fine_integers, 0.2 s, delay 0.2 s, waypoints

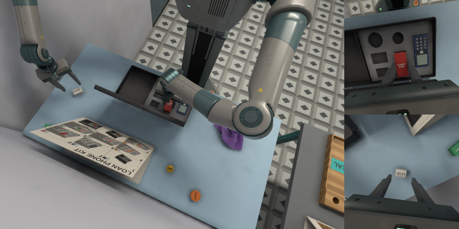R 521 -543 75, 0 1 -100, 79 -61 0, 72. L 395 -30 47, 0 0 -100, 0 100 0, 39. Base. Camera 715 96 903, -30 -10 -95, -39 92 3
52064,-54258,7527,-28167,-13811,-39,7172,39490,-2988,4655,33,-31396,-33,3909,0,0,0

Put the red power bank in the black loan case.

52063,-54272,7517,-28114,-13950,-55,7172,39489,-2976,3575,29,-31407,-30,2910,5,-2,-2
